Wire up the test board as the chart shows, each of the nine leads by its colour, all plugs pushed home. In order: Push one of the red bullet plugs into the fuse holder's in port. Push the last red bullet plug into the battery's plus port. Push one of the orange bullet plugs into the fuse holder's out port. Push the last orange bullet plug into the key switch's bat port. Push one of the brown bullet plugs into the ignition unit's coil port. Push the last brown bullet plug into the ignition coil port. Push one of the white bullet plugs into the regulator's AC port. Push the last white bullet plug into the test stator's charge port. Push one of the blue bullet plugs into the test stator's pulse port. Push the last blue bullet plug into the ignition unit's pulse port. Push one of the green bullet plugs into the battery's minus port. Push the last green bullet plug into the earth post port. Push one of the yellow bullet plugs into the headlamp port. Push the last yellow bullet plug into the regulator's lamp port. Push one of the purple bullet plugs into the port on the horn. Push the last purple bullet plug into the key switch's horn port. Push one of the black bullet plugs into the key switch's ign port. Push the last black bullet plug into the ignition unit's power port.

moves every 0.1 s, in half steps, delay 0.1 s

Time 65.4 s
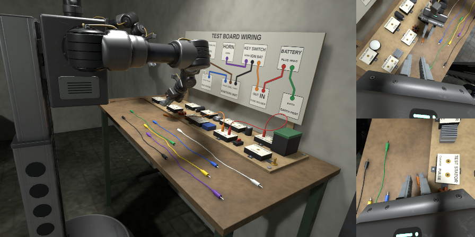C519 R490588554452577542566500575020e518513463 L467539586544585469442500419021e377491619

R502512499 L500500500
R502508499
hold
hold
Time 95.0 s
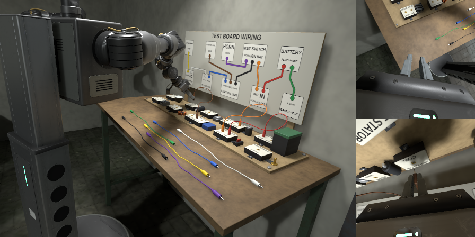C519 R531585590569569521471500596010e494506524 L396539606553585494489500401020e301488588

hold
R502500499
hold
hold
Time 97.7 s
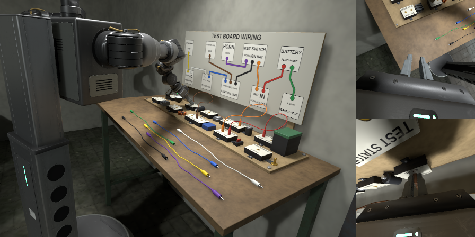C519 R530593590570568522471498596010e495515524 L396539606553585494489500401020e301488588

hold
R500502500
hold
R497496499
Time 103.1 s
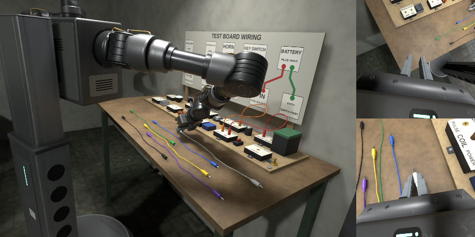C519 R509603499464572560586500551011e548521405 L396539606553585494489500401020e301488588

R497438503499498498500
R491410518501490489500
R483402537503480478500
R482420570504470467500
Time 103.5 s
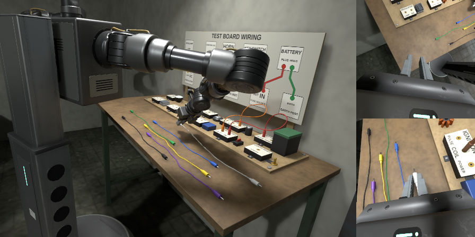C519 R508591500465572559585498553011e548517403 L396539606553585494489500401020e301488588

R479446598504462461500e537460640 Le500500500
R467470613504458456500e530460676
R449486610506458456500e512462684
R437492606508458455500e491464691
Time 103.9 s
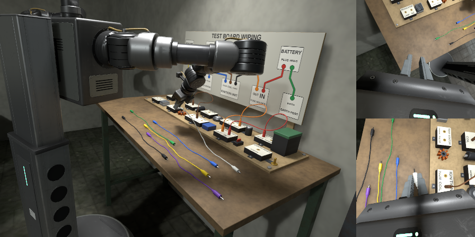C519 R503579518471579554565475572011e554509429 L396539606553585494490500401020e301488588

R431494600507458453500e472462689
R427492597507456453500e452460681
R424494594507456453500e429456676
R422494588509456451500
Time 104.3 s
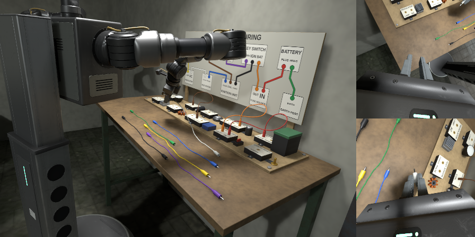C519 R490578537480584551533457584011e548502468 L396539606553585494489500401020e301488588

R420494582509454451500
R423494579509454451500
R428494580509454451500
R434494584507454451500e381468598
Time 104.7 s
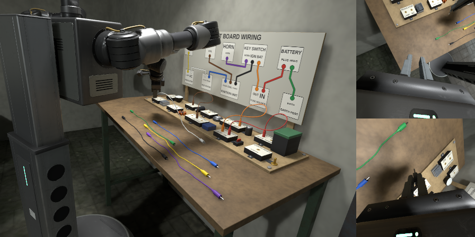C519 R471577558495585552480448583011e527494500 L396539606553585494489500401020e301488588

R438494591507454451500
R448492600509454451500
R465494607509454451500
R494494612509454451500
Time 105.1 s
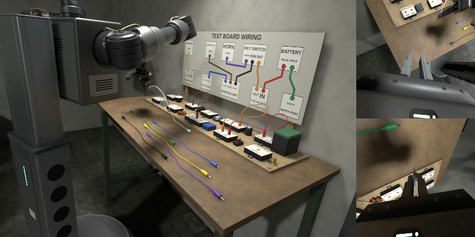C519 R458575577507582557437460567011e503489517 L396539606553585494489500401020e301488588

R525494612509454451500e452498521
R558496601509454452500
R582498586509458457500
R591514568506470468500e533530493
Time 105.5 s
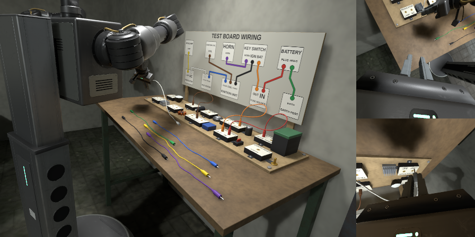C519 R459575598515576564411482542011e492489523 L396539606553585494489500401020e301488588

R588528553504482482500e544548491
R562542532504492492500
R534548514
R511540502500500500500
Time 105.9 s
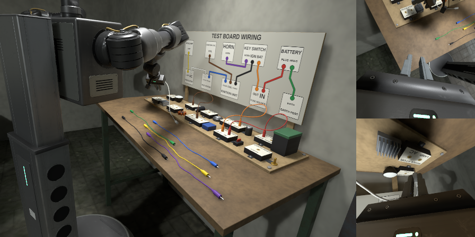C519 R477580612517570570403500523011e498497522 L396539606553585494489500401020e301488588

R504526499
R501514497
hold
R504502499
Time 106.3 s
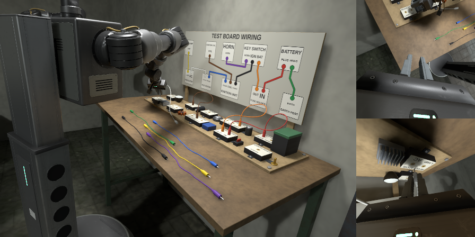C519 R478586613517570570403500523011e498502523 L396539606553585494489500401020e301488588

hold
R500500500
hold
hold
hold
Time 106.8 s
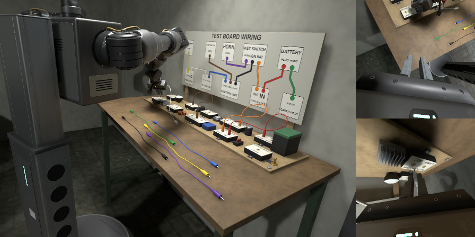C519 R478586613517570570403500523011e498502522 L396539606553585494489500401020e301488588

R500508500
R500514500502498499500e508518497
R500518500e511526496
R500518500e509526497
R501520502
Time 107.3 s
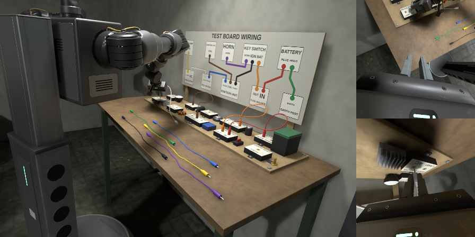C519 R478588613516569570402501522011e499505522 L396539606553585494489500401020e301488588

R500522500
R500524500
R500526500
R500526500
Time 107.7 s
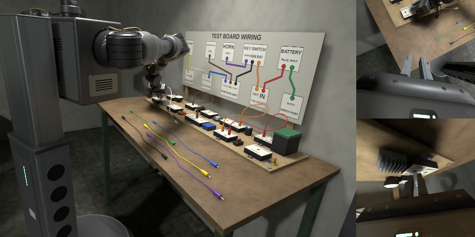C519 R478591613517568571403501522011e500509522 L396539606553585494489500401020e301488588

R500526500
R500512500496500501500
R500508500
R500506500
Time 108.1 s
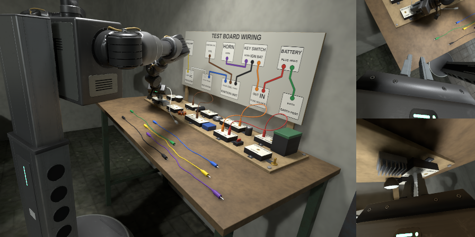C519 R478593613517568572403500522011e500510522 L396539606553585494489500401020e301488588

hold
hold
R500506500498500501510
R500506500498500501509
hold
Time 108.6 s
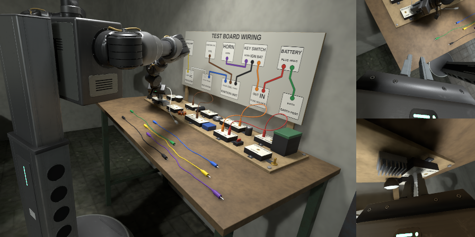C519 R478593613517568571403500523011e500510522 L396539606553585494489500401020e301488588

hold
R499496496
R495478479
R492454463
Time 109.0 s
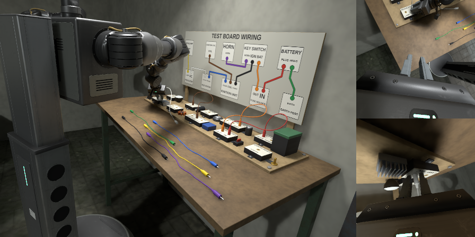C519 R478593613516569570403500522020e500510522 L396539606553585494489500401020e301488588

R490426457
R490404459
R493392467e513412477
R493394475
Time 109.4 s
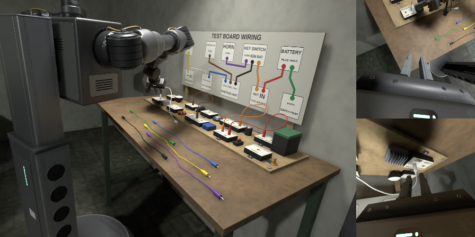C519 R476582606516569571403500522020e504498519 L396539606553585494489500401020e301488588

R494406481
R495424485
R499456492
R501486497
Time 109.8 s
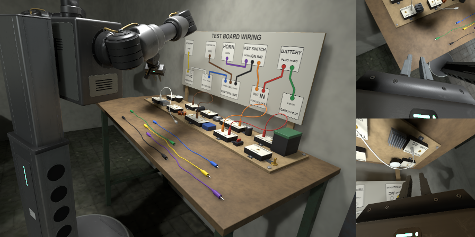C519 R475562600516569571403500522020e505484515 L396539606553585494489500401020e301488588

hold
hold
hold
hold
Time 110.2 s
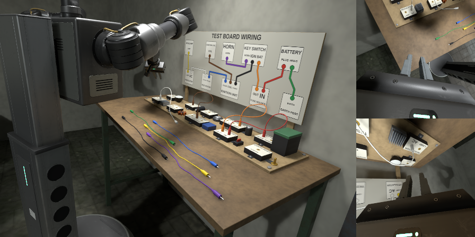C519 R475558600516569570403500522020e505482514 L396539606553585494489500401020e301488588

B500500496
B500500483
B500500465
R506500498 L506500498 B500500450
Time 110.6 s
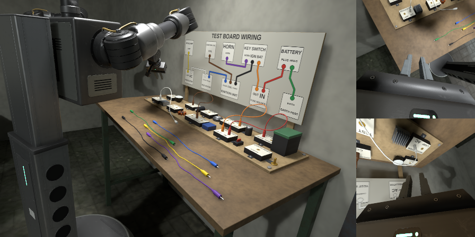C519 R479558597519569570403501526020e506482512 L400539606553585492486500401020e304488590

B500500441
R505500496 L506498498 B500500437
B500500440
B500500450
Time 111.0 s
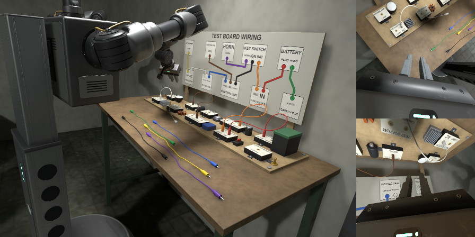C519 R504558580531569565410500543020e514482492 L428539603550585483468500405020e328488604

B500500464
B500500482
R497498503 L496500501
R495498504 L494500502
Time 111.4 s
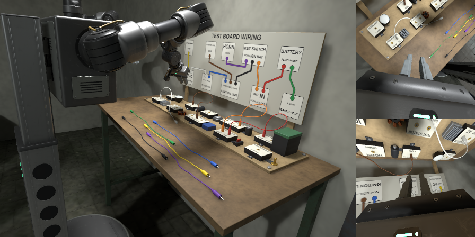C519 R514558569537569562414500551020e517482478 L440539599548585479460500408020e345488611

hold
hold
hold
hold
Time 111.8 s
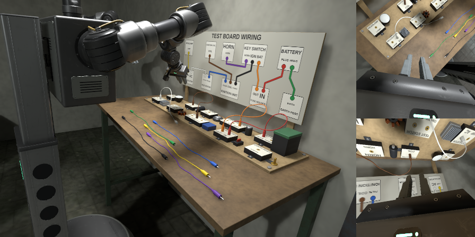C519 R513558570537569562414500550020e516482479 L439539600549585479460500408020e344488611

hold
hold
R507494470501506504500 L516508480500502500500
R515490440502514512500 L538518455499506498500
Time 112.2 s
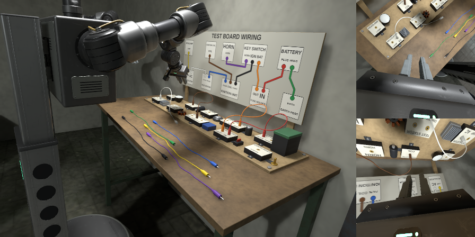C519 R513558570537569562414500551020e516482479 L440539599549585479460500408020e344488611

R520486417507528525500 L560528433497514499500
R523484407508544537500 L573536418497522497500
R523484407509552544500e531478437 L580540412494528496500e591492511
R521484413509554545500 L578540412494530494500e596492508
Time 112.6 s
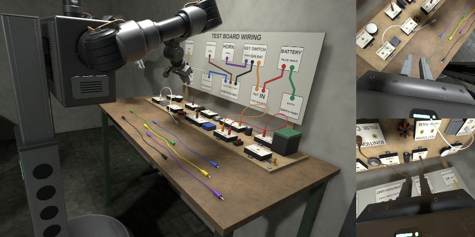C519 R517555552537574557430481569020e523480469 L453546585547584472449499414020e355487613

R519484413509554545500 L576538413494530494500
R521484413509554544500 L575538411494530494500
R522484410509554545500 L579540410493532492500
R521484413509552545500 L580538412493530492500e612520487
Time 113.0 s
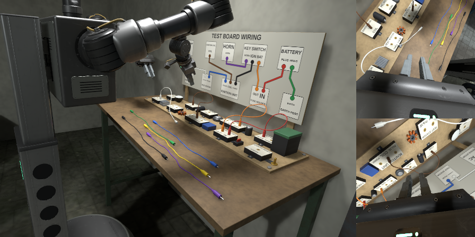C519 R522551534532581549471459587020e530476454 L469554567542580458431497427020e377487615

R521484413509552545500 L578538414494530494500
R521484413507554546500 L578538412494530494500
R521484413507554546500 L577538415494530494500
R521484413509554545500e512508392 L577542415494530494500e612532456
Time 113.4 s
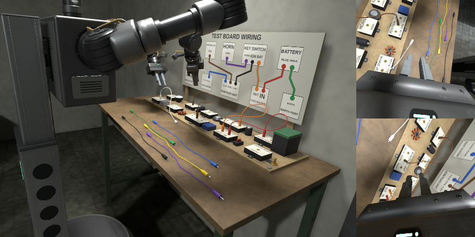C519 R526548519523586545513452587020e536477434 L484561551535577447419497442020e402492611

R521484413509552545500e506512388 L573552418496530493500
R521484413509552545500e502520387 L566566427496528493500
R521484413509554545500e497526387 L552578442496522495500
R519484413509552545500e489528387 L537584460497516497500
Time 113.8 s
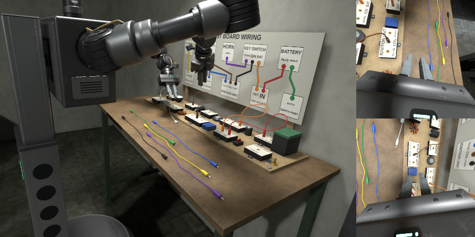C519 R531545500511589544559459569020e538480411 L499572534526573437408499461020e425500601

R520484415509552545500 L522574478
R520484415509552544500 L511556490499502498500
R520484411509552544500 L503536497
R520484411509546539500 L499524498
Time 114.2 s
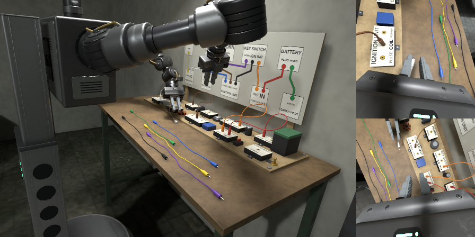C519 R536541480499587548593483533020e535487388 L505588528522572434405500469020e434511594

R520486417505532528500 L500514500
R517488431503518514500 L501508502
R509492463500506506500
hold
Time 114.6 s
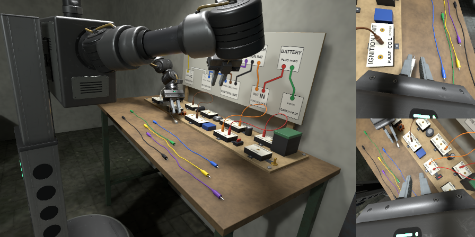C519 R540539463494585553599499512020e528494370 L505591527522572434405500468020e434513594

R499500503
hold
L500502500
L500518500
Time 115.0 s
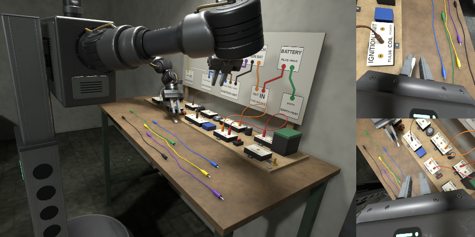C519 R540539463493585552599500512020e528494369 L505591528522572434405500468020e434513594

L499536503
L499542503
L499538503
L500530500
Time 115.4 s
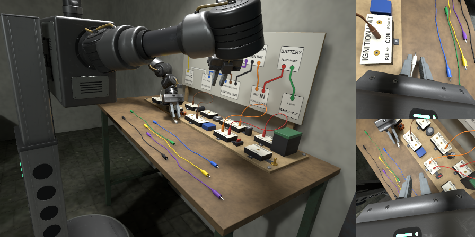C519 R540539463493585552599500512020e528494369 L505598528522572434405500468020e435517593

R499500498 L500520500
L500512500
L500508500
hold
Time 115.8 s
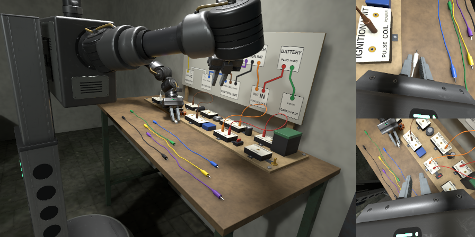C519 R540539463493585552599500512020e528494369 L505602528522572434405500468020e435521593

hold
hold
L498498501500498500480
hold
L500500500
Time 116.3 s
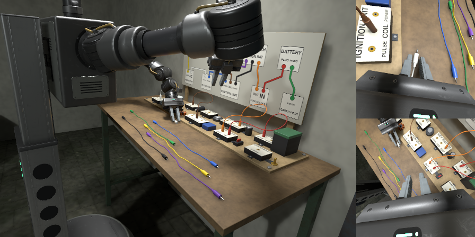C519 R540539463493585552599500512020e528494369 L505602528522572434405500468020e435521593

hold
hold
hold
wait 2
L498470501502502499500
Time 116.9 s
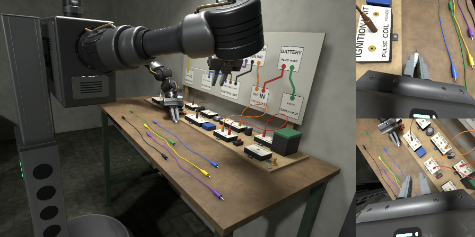C519 R540539463493585552599500512020e528494369 L505602528522572434405500467011e435521593

L499440503506504498500e500446506
L499424509524516490500e509408495
L496426514543528483500e519382476
L496432527553536482500
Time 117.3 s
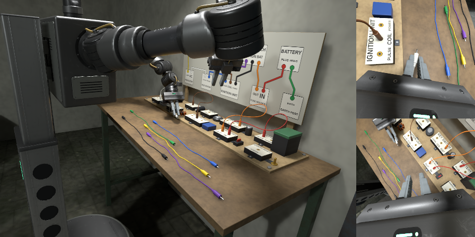C519 R540539463493585552599500512020e528494369 L505595529522574436405502470011e435511593

L496446537557536481500
L495460548557536481500
L494468557557536481500
L492478562554536479500
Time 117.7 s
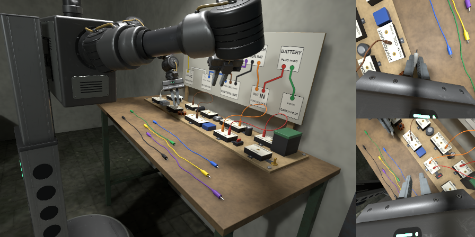C519 R540539463493585552599500512020e528494369 L504581536521592467403524504011e439487585

L492486564554536479500
L493492566556536479500e499466479
L495492565557536481500e498488494
L493492566557536481500e498496501
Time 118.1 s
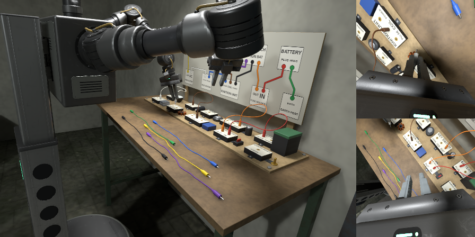C519 R540539463493585552599500512020e528494369 L502577550531595499413529540011e439475579

L493494566554536479500e498502505
L491494566556536479500e496512512
L491496566554534479500e491534530
L494504570549532481500e481556551
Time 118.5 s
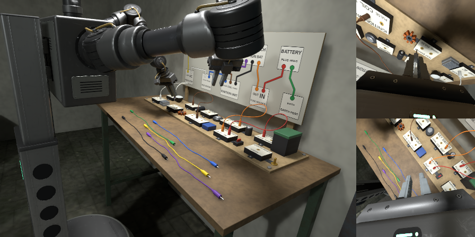C519 R540539463493585552599500512020e528494369 L501576562545587523429519568011e438476581

L494516570541526484500e473564558
L495534553524514490500e475568551
L495544529e483566537
L498536511502500499500e493548522
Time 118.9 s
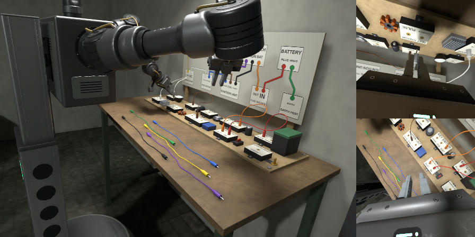C519 R540539463493585552599500512020e528494369 L499579577561570538447500585011e433488591

L501524502
L501514497
hold
L498502501
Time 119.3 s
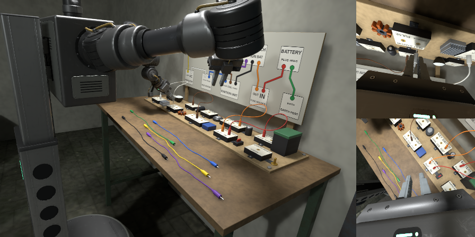C519 R540539463493585552599500512020e528494369 L499585578561569539447500585011e432496594

hold
L500500500
hold
hold
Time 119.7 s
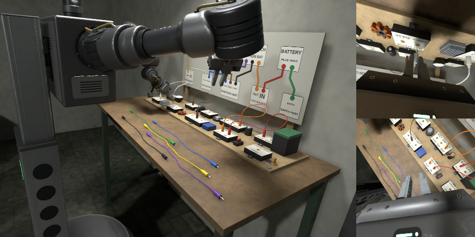C519 R540539463493585552599500512020e528494369 L499585578561569538447500585011e432496594

hold
L501508502501500502500
L501516502503502503500
L501520502
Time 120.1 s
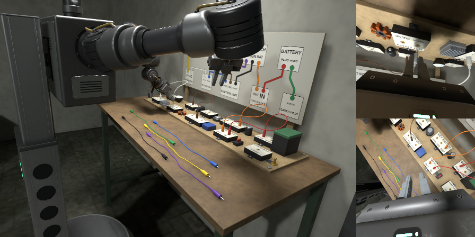C519 R540539463493585552599500512020e528494369 L499586578561570539447499585011e433496594

L500520500
L500520500
L498522501
L500526500
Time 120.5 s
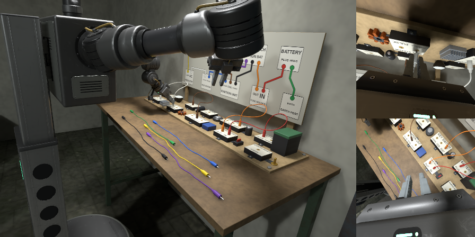C519 R540538463493585552599500512020e528494369 L499590578561569539448498585011e433499594

L500526500e498530507
L500526500e493534511
R503500503 L500520500e491528511
L500514500e498512505
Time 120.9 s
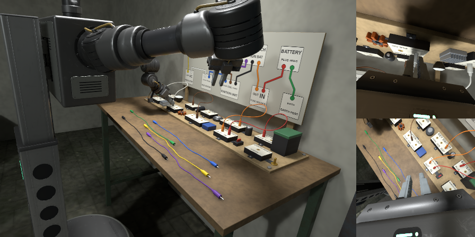C519 R540538463493585552599500512020e528494369 L499592578562568540447498585011e433504595

L500508500e499502503
hold
L500506500497500503500
hold
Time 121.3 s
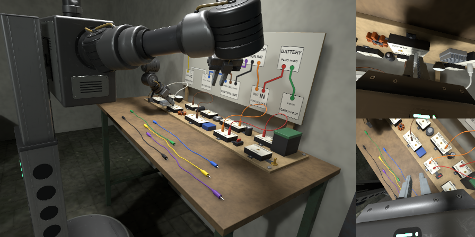C519 R540538463493585552599500512020e528494369 L499592578561569539448498585011e432505596

hold
L500506500499500503510
L500506500499500503509
hold
L500504500
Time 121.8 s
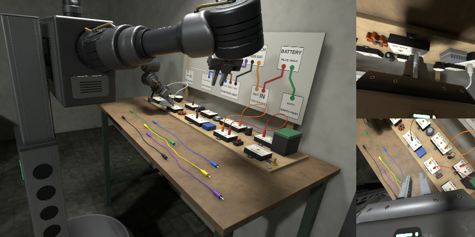C519 R540538463493585552599500512020e528494369 L499592578561569539448498585018e432505596

R489506510 L487486494
R470516529502498499500 L469460483
R450528553504494501500e513494527 L457438472491490499500
R435538575507488502500e524498545 L450424466474472498500
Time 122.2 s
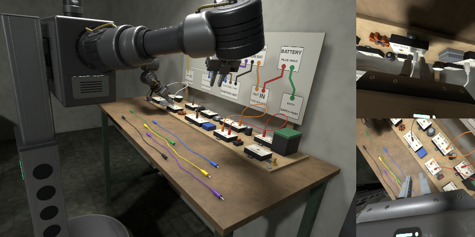C519 R539540465493585552599500512020e529494370 L497591577560570539448498585020e432502595

R429544590507484502500e534504562 L452422470461456498500e503400472
R432548597508482504500e539510578 L458426476455448498500e487392475
R433548601510482503500e538512586 L459434484453446499500e466410495
R430546598510482503500 L454438495451446498500e442432516
